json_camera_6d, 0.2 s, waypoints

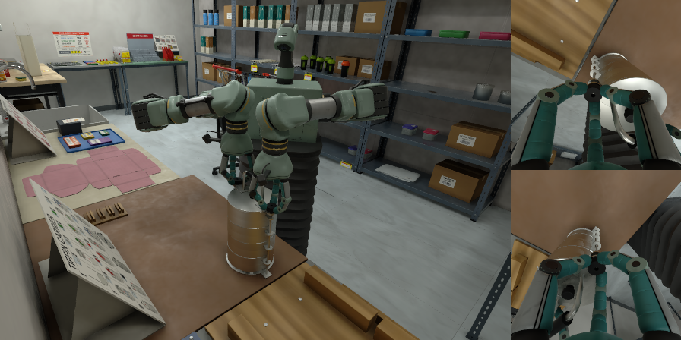R -56 27 892, -4 90 44, 72 -28 64, 19, tips 0 -16 145, 16 2 144, -12 18 145. L 39 89 771, -4 90 44, -98 5 -19, 20, tips 0 15 145, 20 -11 146, -13 -9 145. Base. Camera 1499, 4 -90 -43
{"right": {"position": [-0.056, 0.027, 0.892], "rotation": [-0.695, -0.335, 0.636, 0.718, -0.280, 0.637], "gripper": 0.019, "thumb": [0.000, -0.016, 0.145], "index": [0.016, 0.002, 0.144], "middle": [-0.012, 0.018, 0.145]}, "left": {"position": [0.039, 0.089, 0.771], "rotation": [0.189, 0.435, -0.880, -0.981, 0.048, -0.188], "gripper": 0.020, "thumb": [0.000, 0.015, 0.145], "index": [0.020, -0.011, 0.146], "middle": [-0.013, -0.009, 0.145]}, "base": [0.000, 0.000, 0.000]}

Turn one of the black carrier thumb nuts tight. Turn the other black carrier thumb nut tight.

{"right": {"position": [-0.057, 0.026, 0.891], "rotation": [-0.688, -0.338, 0.642, 0.725, -0.276, 0.631], "gripper": 0.006, "thumb": [0.000, -0.015, 0.145], "index": [0.017, 0.002, 0.144], "middle": [-0.011, 0.018, 0.145]}, "left": {"position": [0.039, 0.087, 0.771], "rotation": [0.189, 0.437, -0.879, -0.981, 0.047, -0.187], "gripper": 0.006, "thumb": [0.000, 0.016, 0.145], "index": [0.019, -0.011, 0.146], "middle": [-0.013, -0.008, 0.145]}, "base": [0.000, 0.000, 0.000]}
